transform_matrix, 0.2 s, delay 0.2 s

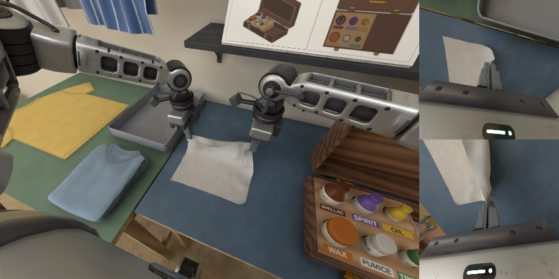R 450 9 120, 1 4 -100, 100 -1 1, 2. L 454 224 93, 0 -7 -100, 100 0 0, 2. Base. Head 20 48. Camera 114 27 495, 63 23 -74, 34 -94 0
right matrix: 0.014 1.000 0.007 0.450 0.999 -0.014 0.037 0.009 0.037 0.006 -0.999 0.120; gripper: 0.002
left matrix: 0.003 1.000 -0.002 0.454 0.998 -0.003 -0.066 0.224 -0.066 -0.001 -0.998 0.093; gripper: 0.002
base: 0.000 0.000 0.000
head: 0.349 0.836

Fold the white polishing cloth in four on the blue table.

right matrix: 0.006 1.000 0.002 0.422 1.000 -0.006 0.026 0.008 0.026 0.001 -1.000 0.113; gripper: 0.000
left matrix: 0.003 1.000 0.004 0.431 0.999 -0.003 -0.054 0.226 -0.054 0.004 -0.999 0.087; gripper: 0.000
